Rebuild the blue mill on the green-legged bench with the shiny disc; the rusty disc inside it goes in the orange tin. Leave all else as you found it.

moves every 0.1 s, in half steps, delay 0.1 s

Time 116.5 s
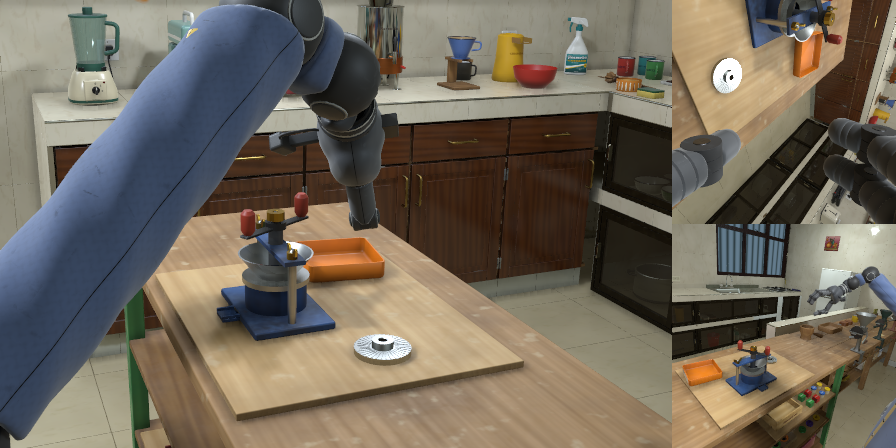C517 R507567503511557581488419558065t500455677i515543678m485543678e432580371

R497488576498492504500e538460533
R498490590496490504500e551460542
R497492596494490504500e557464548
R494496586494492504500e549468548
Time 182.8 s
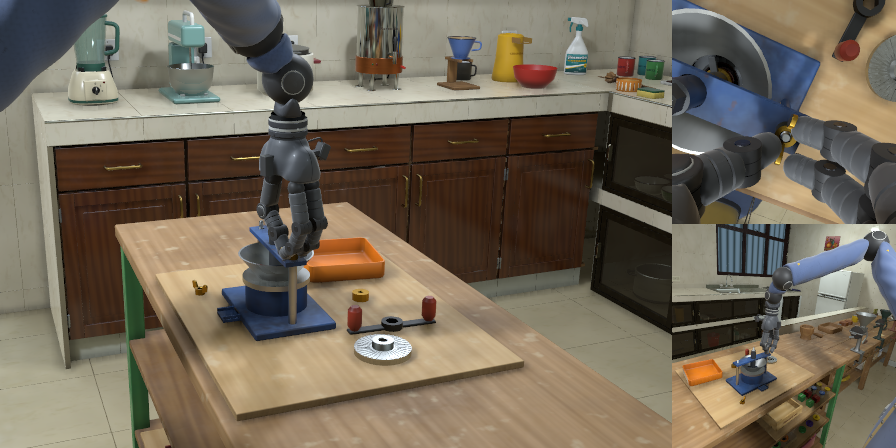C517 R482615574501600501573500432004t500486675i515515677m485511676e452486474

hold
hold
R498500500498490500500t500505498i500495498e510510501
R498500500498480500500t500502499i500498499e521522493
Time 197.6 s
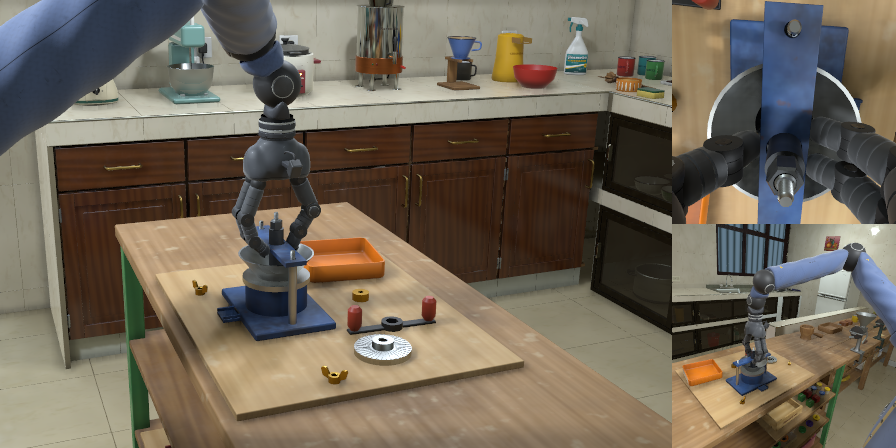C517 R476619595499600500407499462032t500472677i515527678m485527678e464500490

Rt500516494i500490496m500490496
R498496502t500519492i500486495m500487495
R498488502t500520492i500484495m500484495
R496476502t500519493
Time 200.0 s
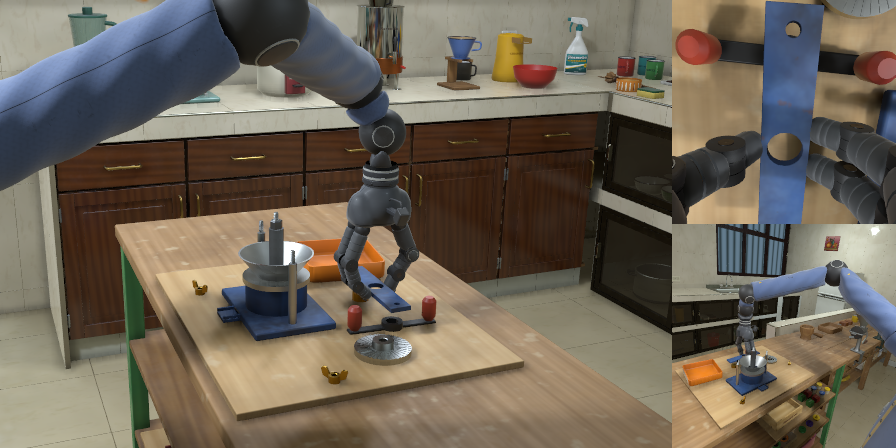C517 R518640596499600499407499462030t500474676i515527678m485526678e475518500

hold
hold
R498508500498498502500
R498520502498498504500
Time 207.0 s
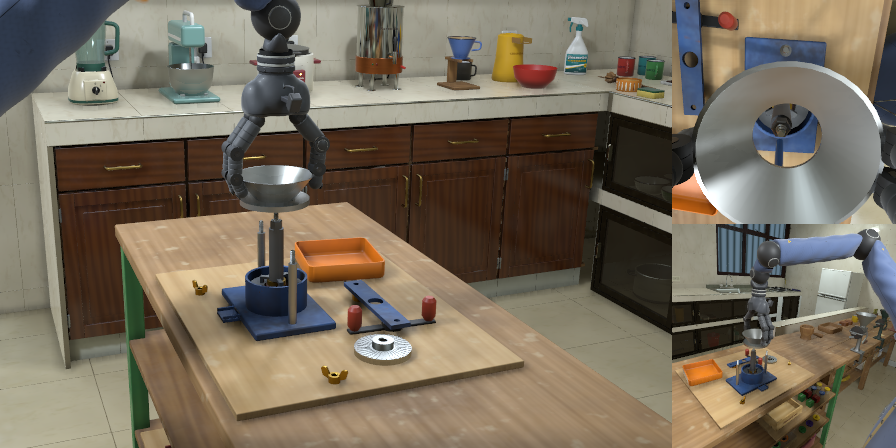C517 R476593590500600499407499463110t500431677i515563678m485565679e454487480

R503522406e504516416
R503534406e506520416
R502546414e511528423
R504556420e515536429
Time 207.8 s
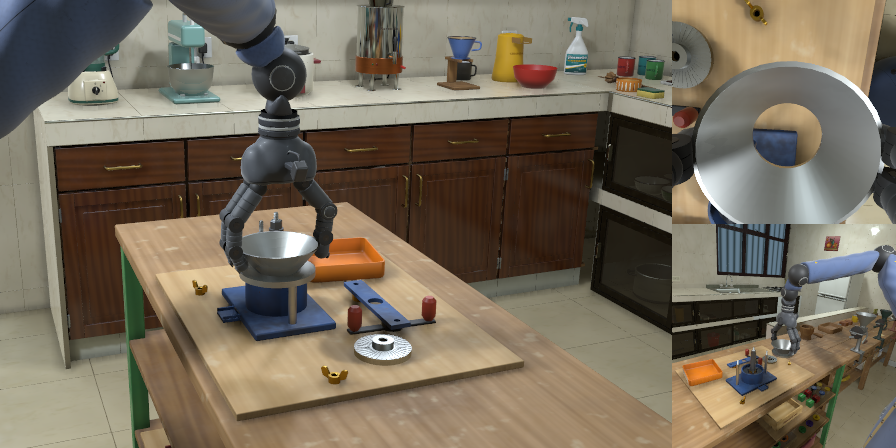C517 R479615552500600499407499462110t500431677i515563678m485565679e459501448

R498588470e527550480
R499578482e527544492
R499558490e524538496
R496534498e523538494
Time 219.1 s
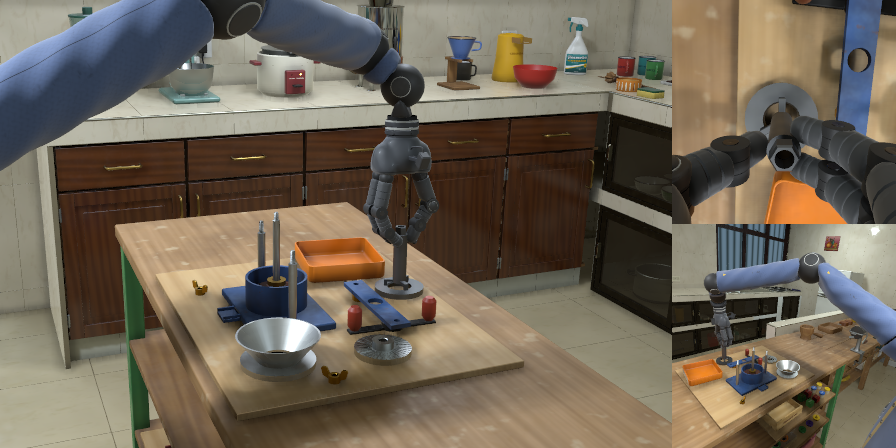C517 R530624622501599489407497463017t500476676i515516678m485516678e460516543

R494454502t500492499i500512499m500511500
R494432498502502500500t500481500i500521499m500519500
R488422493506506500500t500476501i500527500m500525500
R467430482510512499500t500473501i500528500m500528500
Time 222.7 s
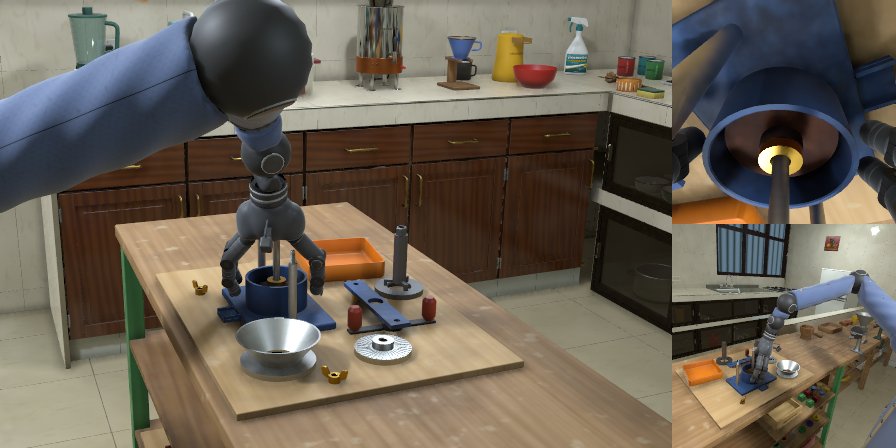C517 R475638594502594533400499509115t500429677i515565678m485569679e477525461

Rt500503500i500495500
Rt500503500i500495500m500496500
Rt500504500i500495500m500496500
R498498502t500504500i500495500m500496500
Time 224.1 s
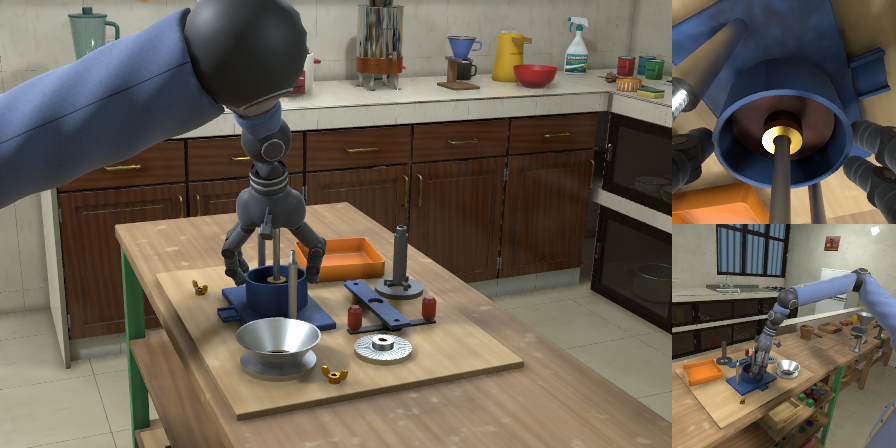C517 R475631594502594533400499509097t500438677i515558678m485556678e475523460

R498392502t500513500i500486500m500493500e473452484
R498386502i500484499m500494499e471452484
R498390502t500513499i500483499e471454488
R498398502i500484499e473460490
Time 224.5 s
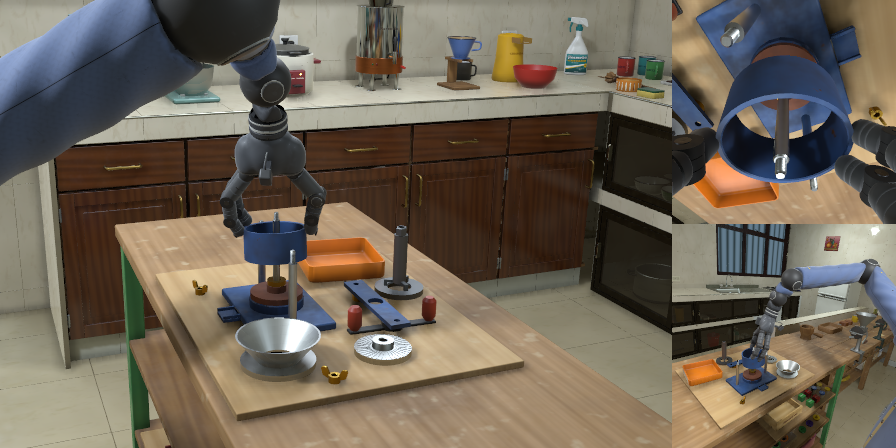C517 R475605594503594533400500509093t500439677i515558678m485551678e467510456

R496414504e476466494
R485440519e485474511
R473466540e498482532
R457492563e504486556
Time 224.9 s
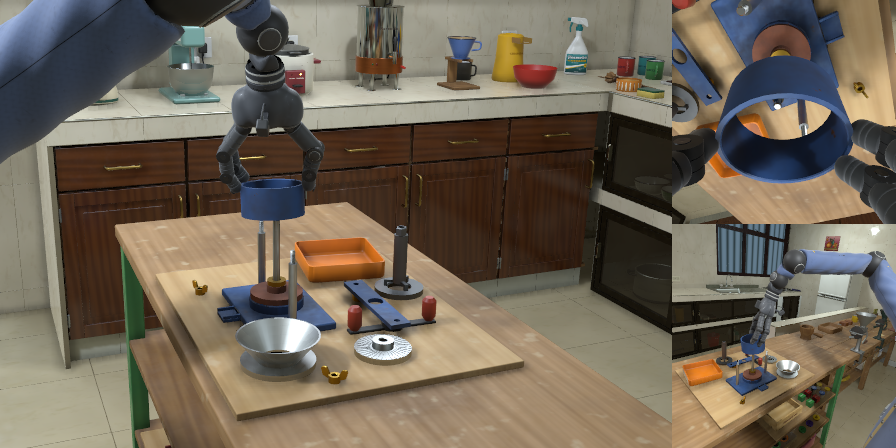C517 R472592598503594533400500509093t500439676i515558678m485551678e463503460

R444508580e509492575
R442522586e512500581
R444536582e514508581
R447552574e517518577
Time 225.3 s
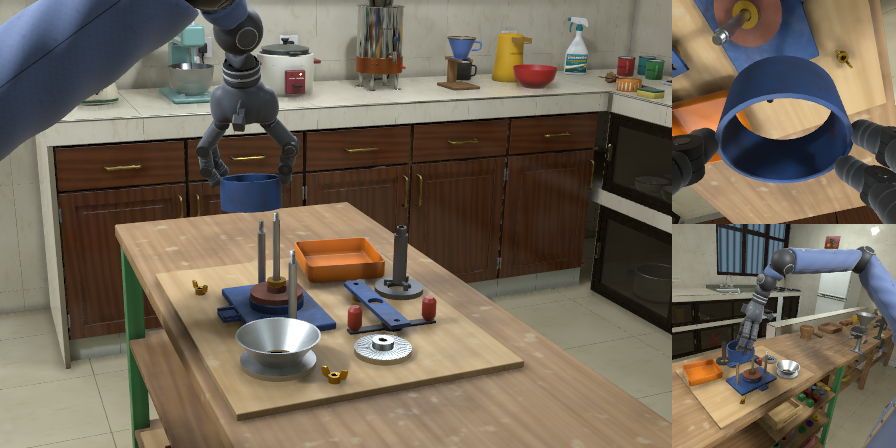C517 R460597616503595532400500509093t500439676i515558678m485551678e465501479

R451566567e521530574
R460578557e523538568
R467590548e526546562
R474596534e528552552
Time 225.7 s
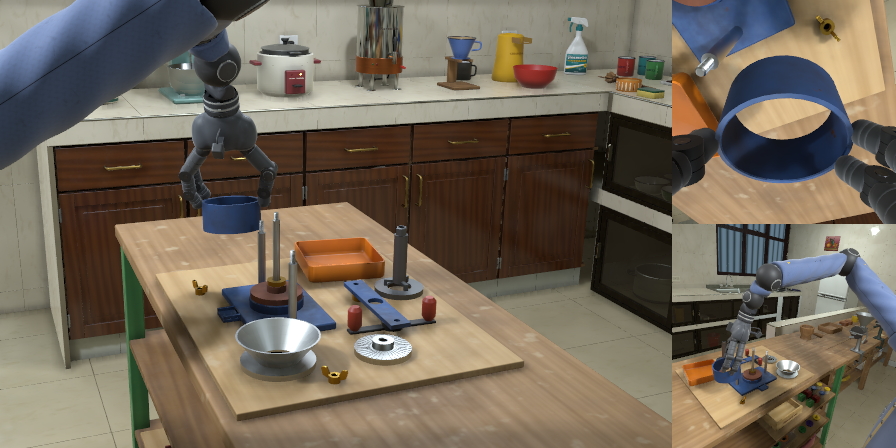C517 R452613628503595532400500509093t500439676i515558678m485551678e468505492

R480598525e529556542
R487594513e528558532
R494586506e525554522
R496562502e519542511
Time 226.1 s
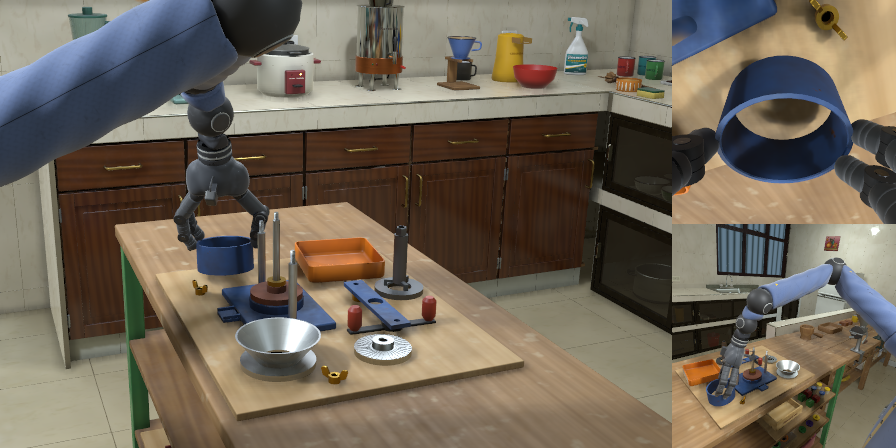C517 R449636633503595532400500509093t500439676i515558678m485551677e474519505

R498536498t500514500i500487500e514528505
R498536500e509522511
Re503512516
R496532502496500494500
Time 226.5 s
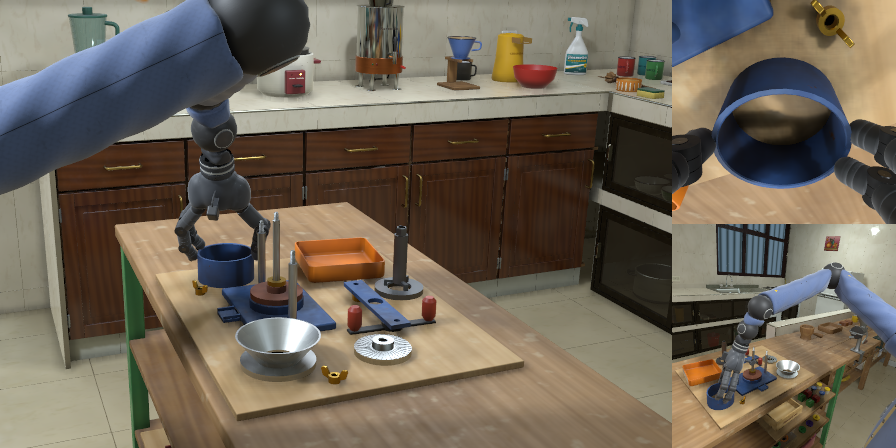C517 R449637633500594535400496509094t500437676i515557678m485551675e476522503

hold
hold
R496516502t500512500i500491500m500497502
R496504504t500504500i500497500m500499501
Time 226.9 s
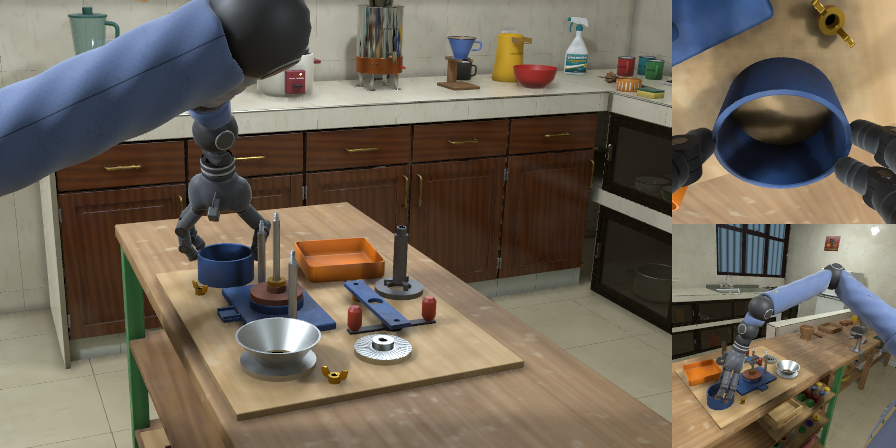C517 R449637633499594535400496509094t500438676i515557678m485551675e476522502

R496502504t500499500i500501500m500501500
R496502502t500498500i500502500m500502500
R496500502t500497500i500503500m500504500
R496496502t500496500i500504500m500505500
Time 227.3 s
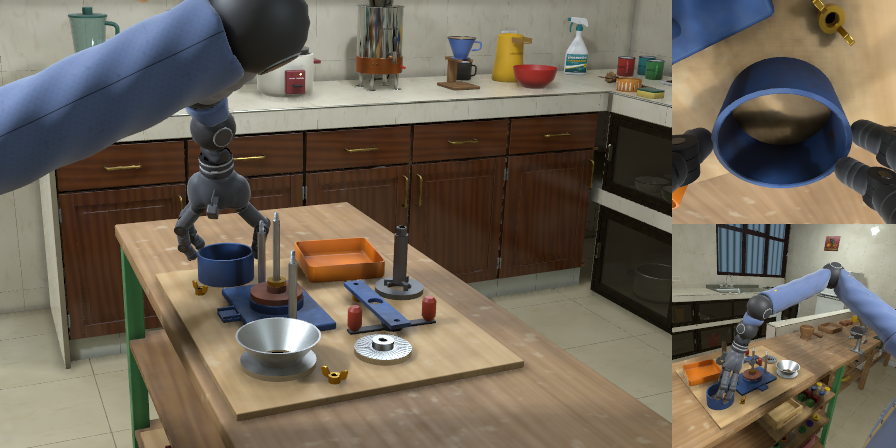C517 R449637633501594534400498509098t500435676i515559678m485551675e475521504

R498480500t500489500i500511500m500521502
R498456498t500487500i500512500m500522502
R503432490t500494500m500516502e483462479
R509420481t500500501i500504500m500505501e481456463
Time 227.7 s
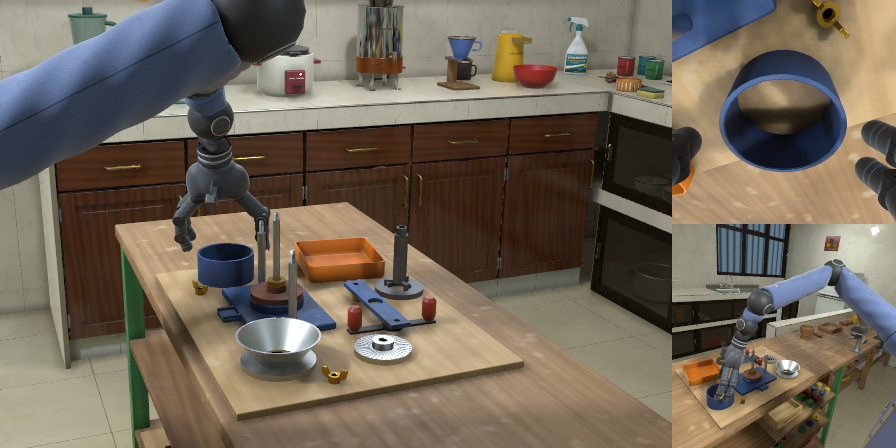C517 R449631633502594534400499509124t500424676i515570678m485571677e474518503

R523420463t500503500e486466441
R536426446t500502500e491474421
R543436433500500500500m500499500e494482411
R545444429e492488411
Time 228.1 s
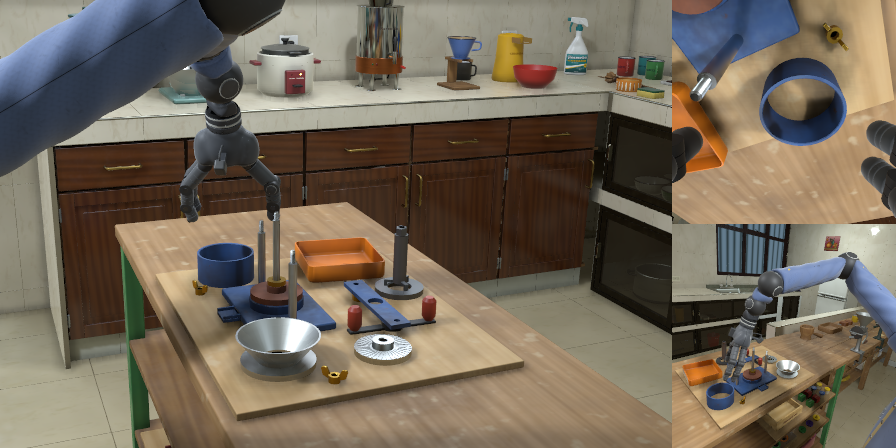C517 R457612621503594534400500509123t500427676i515572678m485573678e470508485

R545450427500500500500e490494411
R547454425e490496411
R547460425e490500415
R545464429e489504421
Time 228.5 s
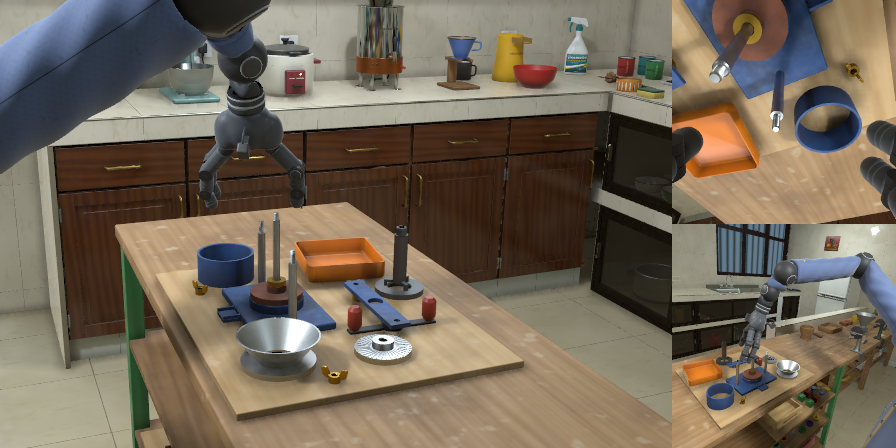C517 R467603606503594535400500509123t500427676i515572678m485572678e468507470

R538470441e491506435
R527480458e491502453
R512490479
hold
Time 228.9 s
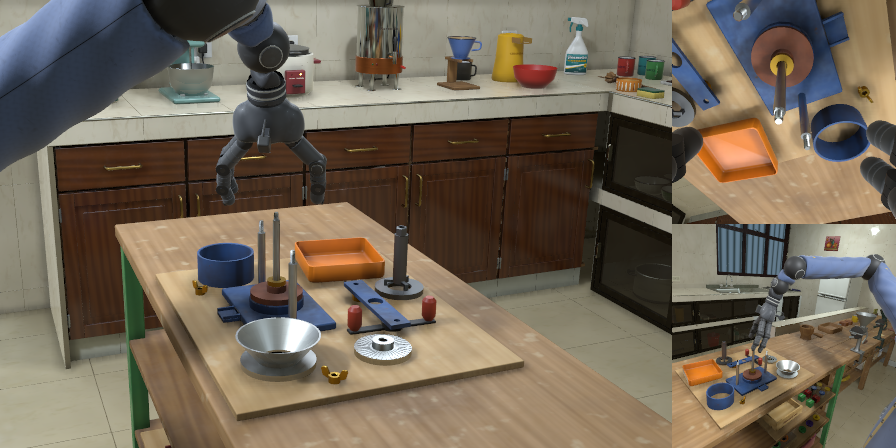C517 R475598594502594535400499509123t500427676i515572678m485572678e465507455

R498498504500500498500
hold
hold
hold
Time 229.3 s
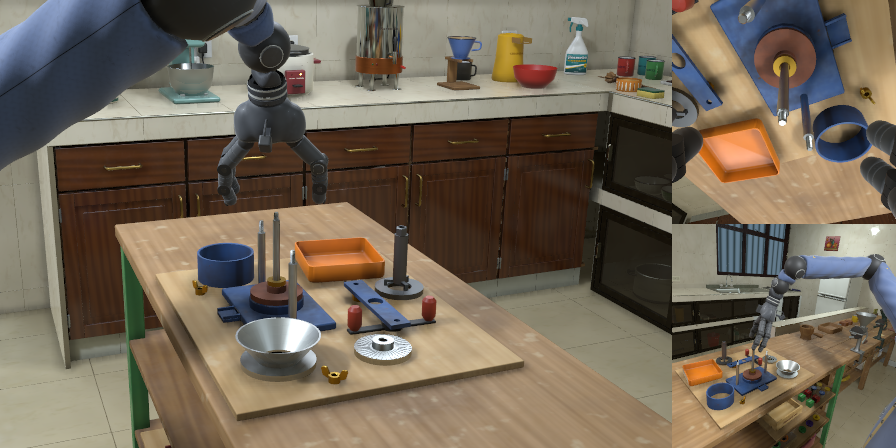C517 R475598594503594535400500509123t500427676i515572678m485572678e465507454

hold
R496520500t500505500i500494500m500494500
R496546500
R498572502i500494500m500494500
R498592502t500502500i500494500m500494500e530546508
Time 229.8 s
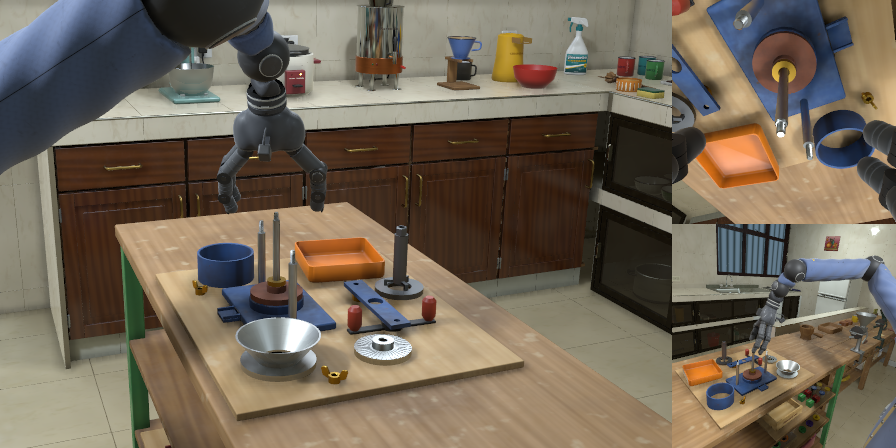C517 R475605594503594535400500509114t500431676i515567678m485567678e468512455

R498600502t500502500i500494500m500494500e530548508
R496600500t500502500i500494500m500494500e530552508
R496596500t500504500i500494500m500494500e529556510
R498588500t500504500i500494500m500494500e525550510
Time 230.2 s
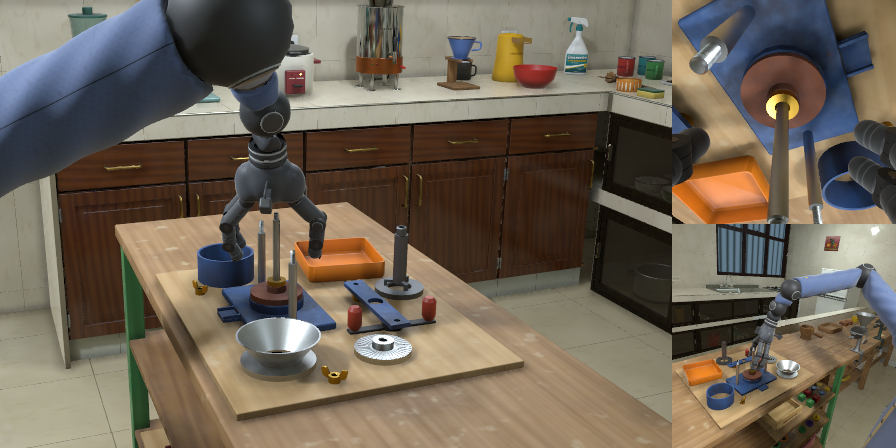C517 R475625594503594535400500509107t500432676i515561678m485562678e473519458

R498564500t500505500i500494500m500494500
R496540500t500504500i500494500m500494500
R496516500t500505500i500494500m500494500
Rt500505500i500495500m500495500
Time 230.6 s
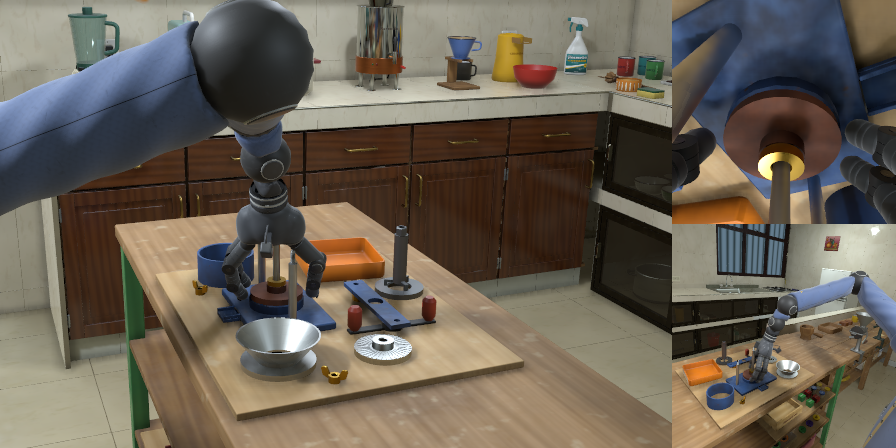C517 R475641594503594535400500509094t500438676i515554678m485554678e477528460

Rt500505500i500495500m500495500
R498498502t500504500i500495500m500495500
Rt500500501i500499500m500495500
Rt500501500m500499500
Rt500512500i500491500m500492500
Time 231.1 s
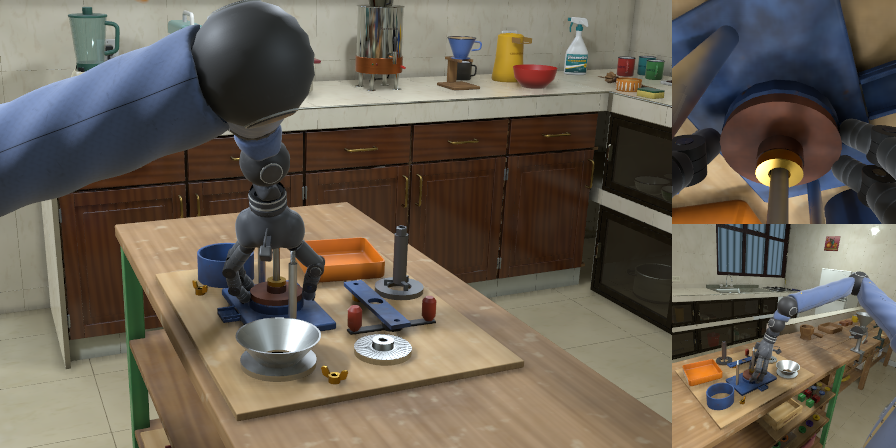C517 R475641594503594535400500509085t500442677i515551678m485549678e477528460

Rt500524498i500483499m500484499
Rt500531496i500476497m500478497
Rm500477497
Rt500530495i500475496m500476496
hold
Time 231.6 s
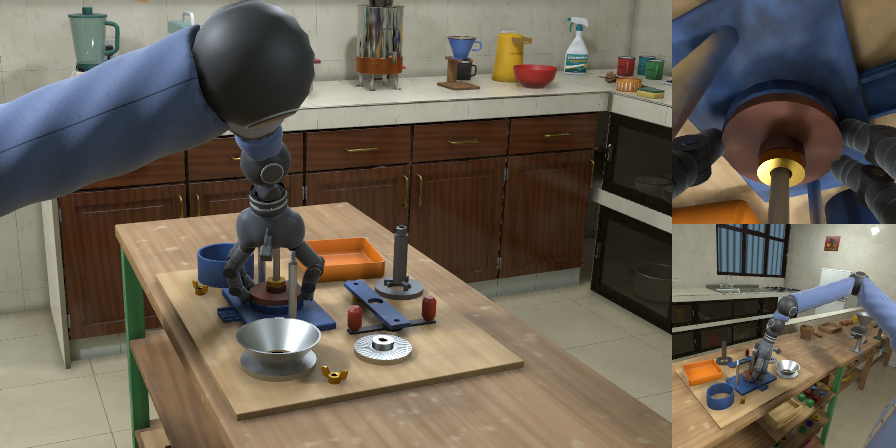C517 R475641594502594535400499508081t500445677i515549678m485548678e477528460

hold
R498496502
R496486502
R496470502
R496442502
R496418502t500530495m500486498e479460488
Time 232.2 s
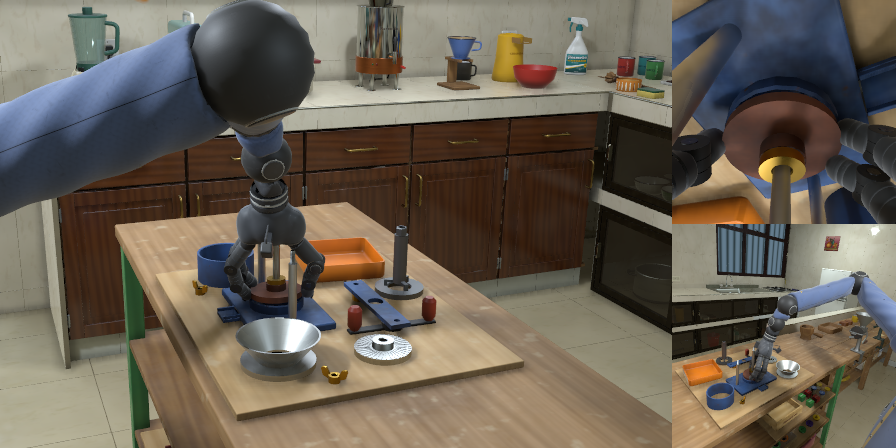C517 R475638594502594535400499509076t500446677i515548678m485541677e476526458

R496396502e473448486
R496388504e471450486
R496386504e471452486
R496390504e471454488
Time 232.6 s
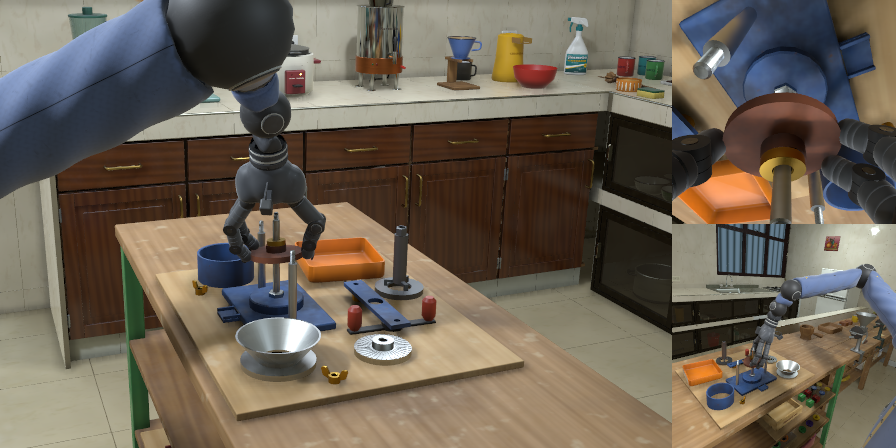C517 R475619594503594535400500509076t500446676i515548678m485541678e471517456

R496400506500502500500e474460494
R499422510498504500500e482470505
R512448527500506500500e494482526
R523480546500510500500e505492546
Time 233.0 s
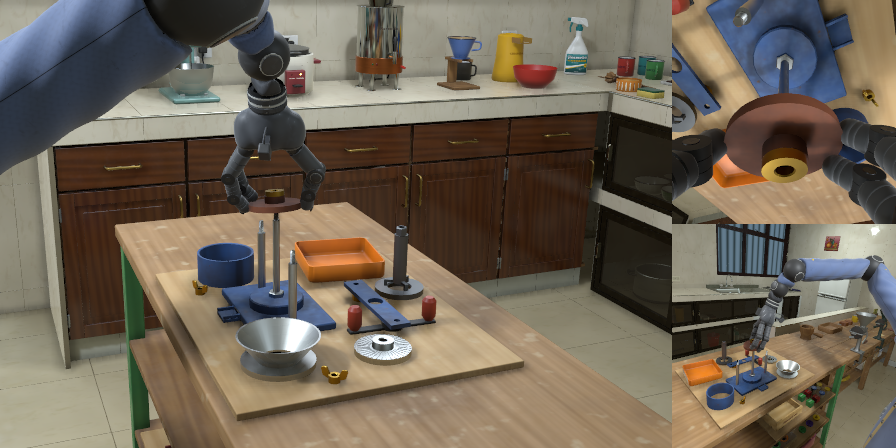C517 R476598596504594534401500511076t500447676i515549678m485542678e465506458

R531508566498514500500e515500569
R536528581498518500500e522510586
R538540583500520498500i500474495m500484496e522520588
R539546579502520498500e520526586
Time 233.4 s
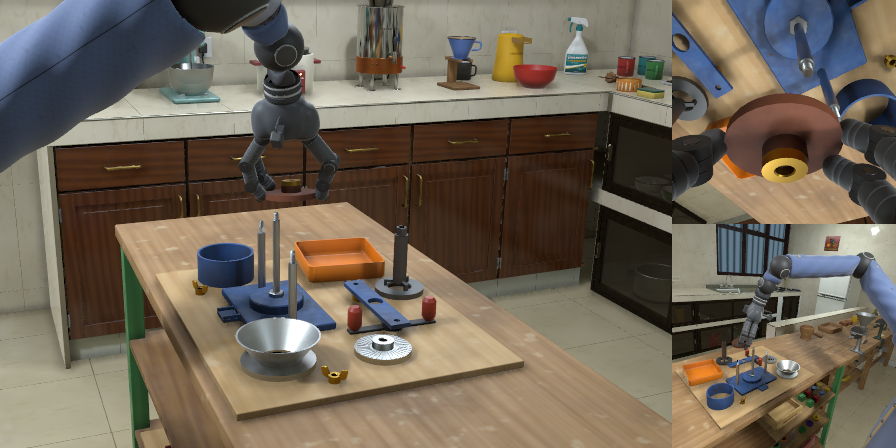C517 R484602611507594532403499522076t500447676i515549678m485542678e469508476

R537548579502520498500
R537550577500518498500
R537554577500518498500
R537554577502520498500e514540585
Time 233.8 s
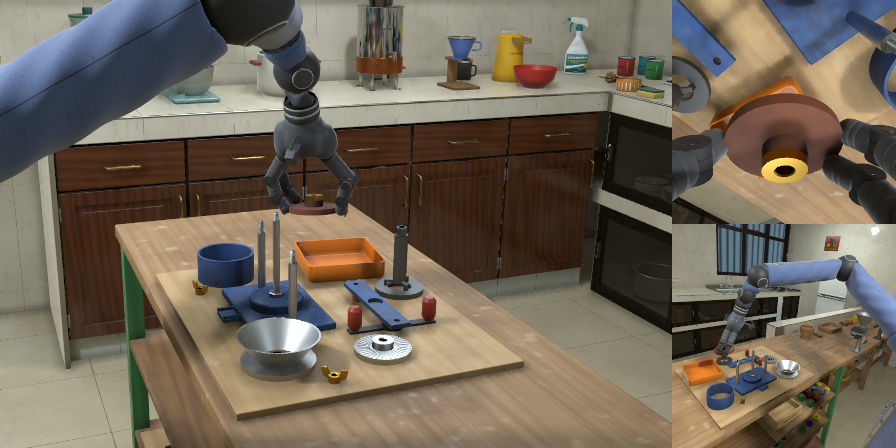C517 R493615629511594531407499536076t500447676i515549678m485542678e473515497

R537554575502520496500e510540583
R533552568502518496500e508544581
R526542556502516496500e505540565
R519530541502512498500e505532548
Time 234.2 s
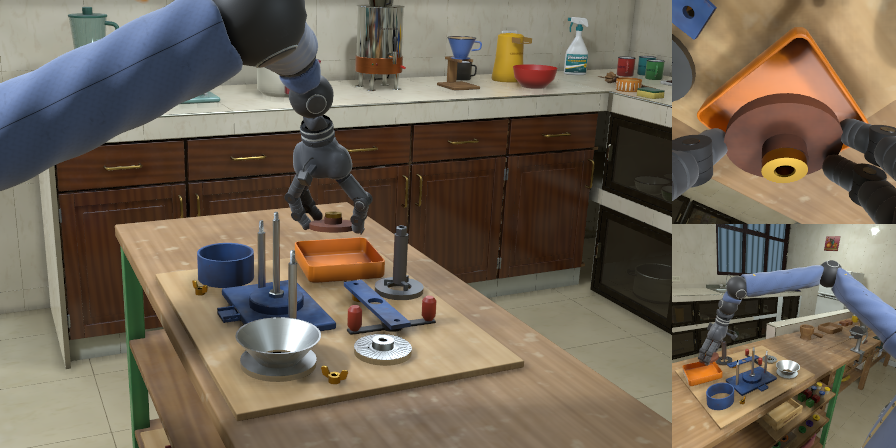C517 R500626643515594529412499548076t500447676i515549678m485542678e474521511

R508512523502506498500e504522526
Re502508506
hold
hold
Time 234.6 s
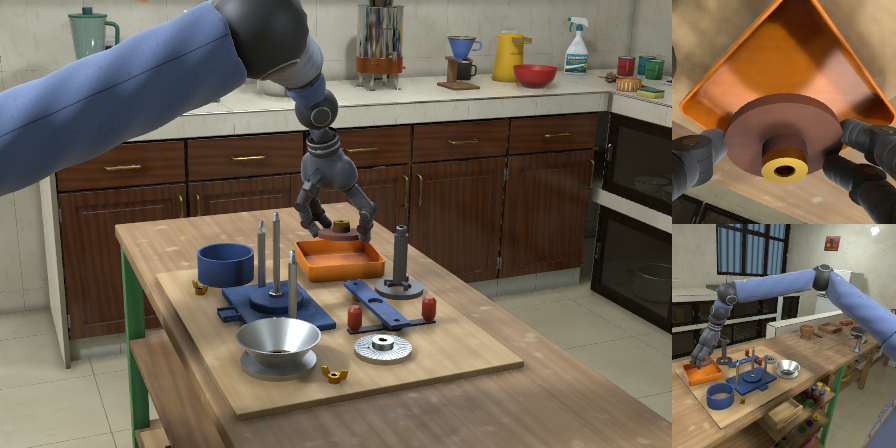C517 R503631649518594529415500553076t500447676i515549678m485542678e474524517

R500514502498500500500
R500536502496498502500
R500548502496498502500
R500548500496500502500
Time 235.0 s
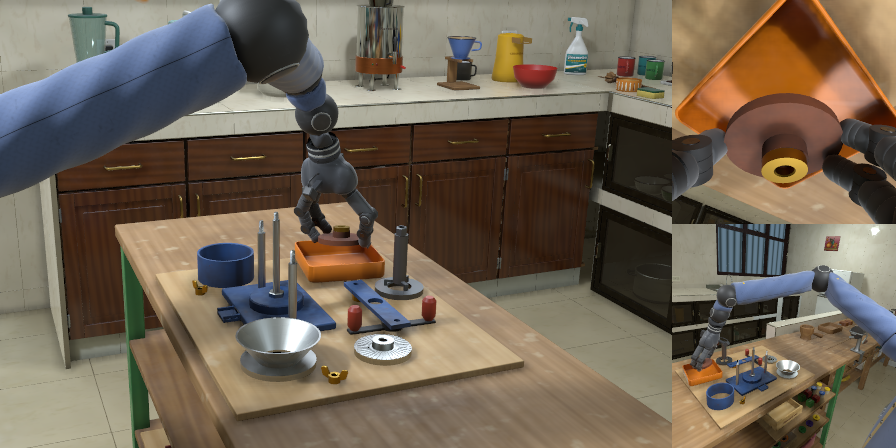C517 R503637649517595528414500552076t500447676i515549678m485542678e475529520

R498534500496500502500e502520522
R496518500
R496502500498500500500
hold
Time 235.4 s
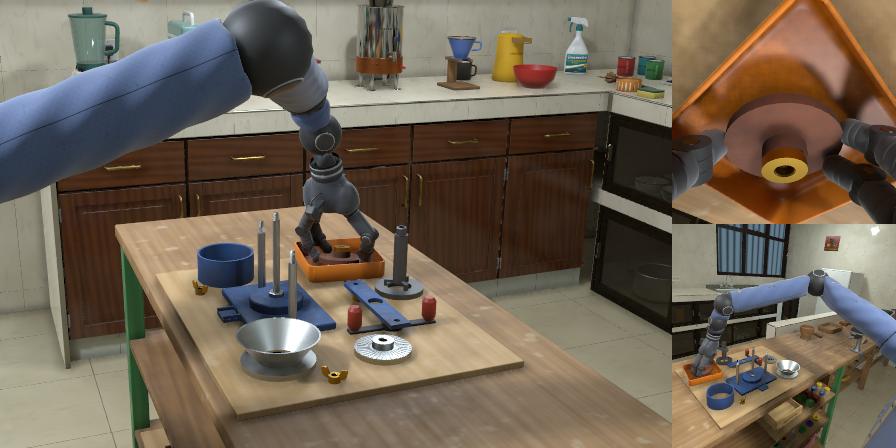C517 R503645649515595526414500552076t500447676i515549678m485542678e476531522

hold
R498498502t500521497i500480497m500488498
Rt500507500i500493500m500496500
Rt500499500i500501500m500501500
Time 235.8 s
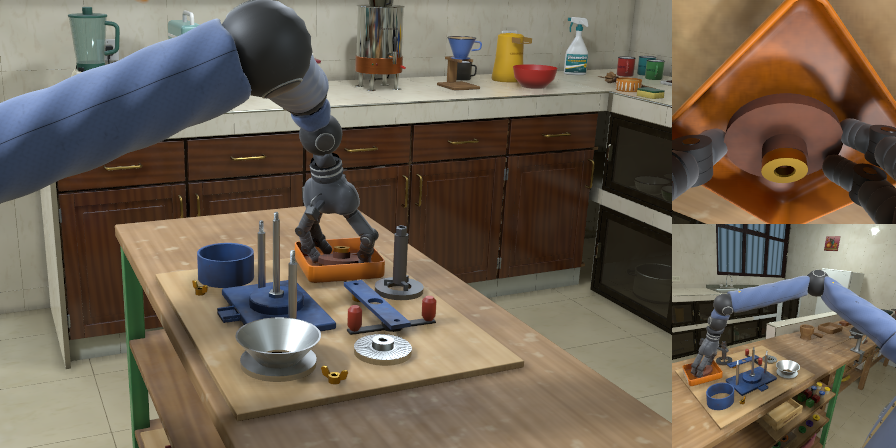C517 R503645649515596525414500552076t500447676i515549678m485542678e476531523

Rt500498500i500502500m500502500
R496496502t500497500i500503500m500504500
R496492500t500496500i500504500m500505500
R498476500t500493500i500508500m500515500
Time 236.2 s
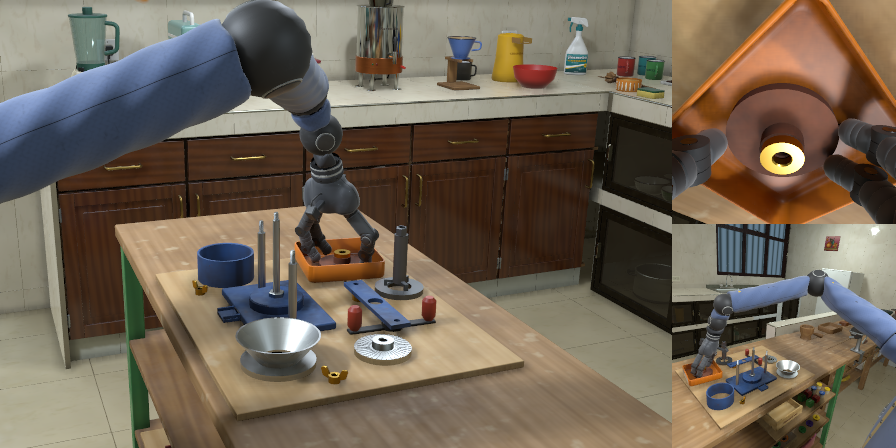C517 R503644649515596525414500552081t500444677i515551678m485544678e475531523

R498458500t500497500
R498452496
R499456486498498500500
R505464460496494502500
